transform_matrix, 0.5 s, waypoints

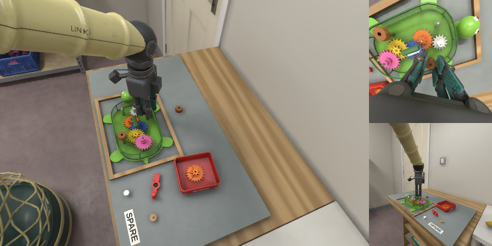R 793 -148 80, 1 0 -100, 70 71 1, 21. Camera 668 -559 594, 32 49 -81, 88 -48 6
matrix: -0.715 0.699 0.006 0.793 0.699 0.715 0.003 -0.148 -0.002 0.007 -1.000 0.080; gripper: 0.021

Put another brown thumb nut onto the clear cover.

matrix: 0.238 0.971 0.007 0.793 0.971 -0.238 0.001 -0.148 0.003 0.006 -1.000 0.080; gripper: 0.000
